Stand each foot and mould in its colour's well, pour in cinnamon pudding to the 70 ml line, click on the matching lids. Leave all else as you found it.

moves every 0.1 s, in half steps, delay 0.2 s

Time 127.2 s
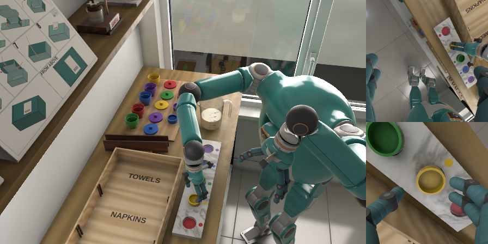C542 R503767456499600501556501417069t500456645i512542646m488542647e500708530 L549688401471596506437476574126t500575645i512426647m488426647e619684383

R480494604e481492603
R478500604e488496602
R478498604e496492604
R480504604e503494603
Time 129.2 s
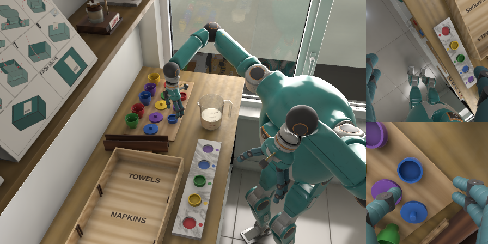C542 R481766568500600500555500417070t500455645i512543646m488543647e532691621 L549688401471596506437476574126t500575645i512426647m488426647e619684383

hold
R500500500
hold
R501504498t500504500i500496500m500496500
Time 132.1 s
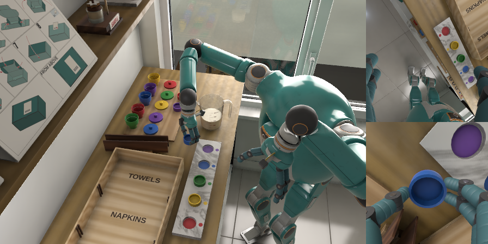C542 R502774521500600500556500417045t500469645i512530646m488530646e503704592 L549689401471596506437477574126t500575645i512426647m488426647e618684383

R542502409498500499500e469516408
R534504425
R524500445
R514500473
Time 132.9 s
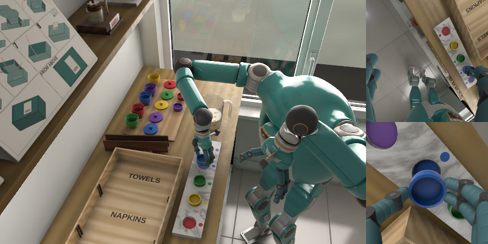C542 R514774496500600500556500417045t500469645i512530646m488530646e496708568 L549688401471596506437476574126t500575645i512426647m488426647e619684383

R506514505
R512526511
R509528509
R503524504
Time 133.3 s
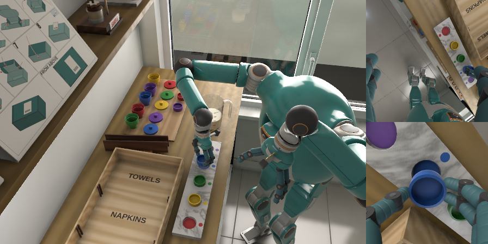C542 R515777497500600500556500417045t500469645i512530646m488530646e496710568 L549688401471596506437476574126t500575645i512426647m488426647e619684383

R503522499
R501518498
R500510500
hold
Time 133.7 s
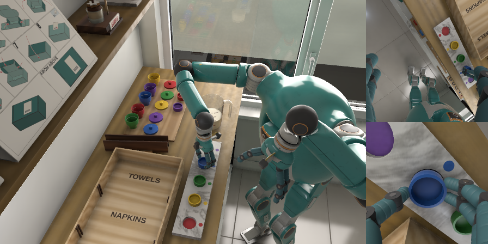C542 R516782497500600500556500417045t500469645i512530646m488530646e495713568 L549688401471596506437476574126t500575645i512426647m488426647e619684383

hold
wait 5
Rt500506499i500496499m500496499
R500498500t500501500i500499500m500499500
Rt500498500i500501500m500502500
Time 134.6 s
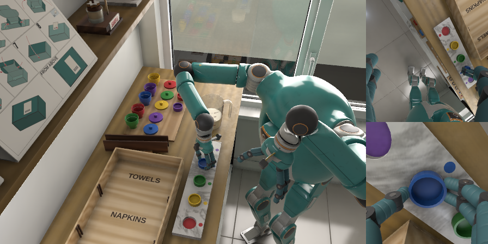C542 R516782497500600500556500417045t500468645i512530646m488530646e495713568 L549688401471596506437476574126t500575645i512426647m488426647e619684383

R500496500t500497500i500503500m500503500
R500486500t500496500i500504500m500504500
R499474506t500493500i500508500m500508500
R492464529501498498500t500490500i500510500m500510500
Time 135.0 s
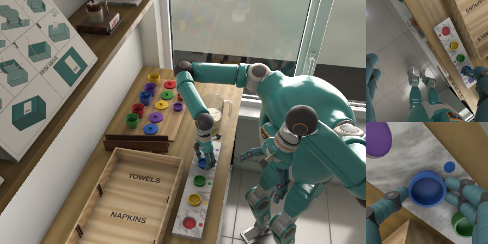C542 R516781497500600500556500417051t500465645i512533646m488533647e495712569 L549688401471596506437476574126t500575645i512426647m488426647e619684383

R481462558
R472472580503496499500m500505500
R471486591504494497500
R471494595505496496500e541470595
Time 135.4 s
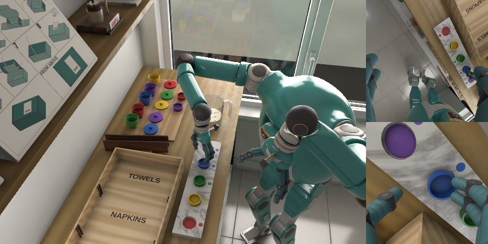C542 R512774508501600501557500418069t500456645i512542646m488542647e499707581 L549688401471596506437476574126t500575645i512426647m488426647e619684383

R469494596504496497500
R469494596504494497500
R470496597504494497500
R469496594504496497500
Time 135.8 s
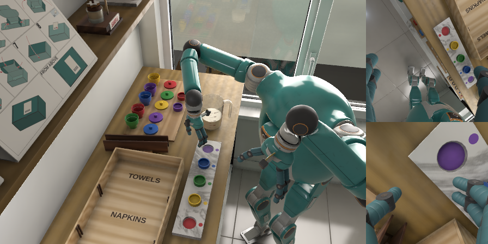C542 R505772530503600503561500420070t500456645i512543646m488543647e509701601 L549688401471596506437476574126t500575645i512426647m488426647e619684383

R469496594504496497500
R470496597504496497500
R470496597504494497500
R470496597504494497500
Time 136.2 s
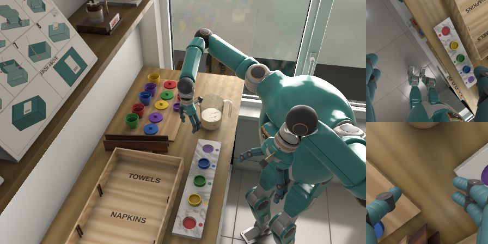C542 R498771554506600505563500423070t500456645i512543646m488543647e523695615 L549688401471596506437476574126t500575645i512426647m488426647e619684383

R469496596504494497500
R469496594504494497500
R471496595505496496500
R469496594504496497500
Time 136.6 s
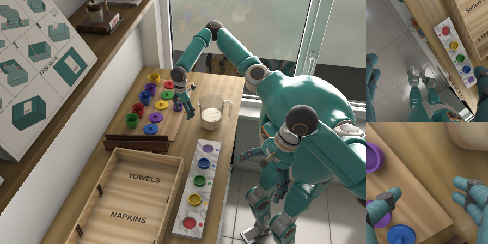C542 R491771575508599507567500425070t500456645i512543646m488543647e534690622 L549688401471596506437476574126t500575645i512426647m488426647e619684383

R471496591504496497500e527496514
R477496576504496497500
R482496556503496499500
R492500529
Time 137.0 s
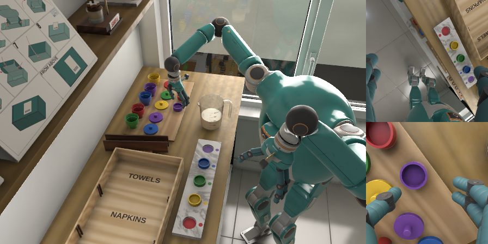C542 R486770591510599509568500427070t500456645i512543646m488543647e540689625 L549688401471596506437476574126t500575645i512426647m488426647e619684383

R497500510
hold
hold
hold
hold
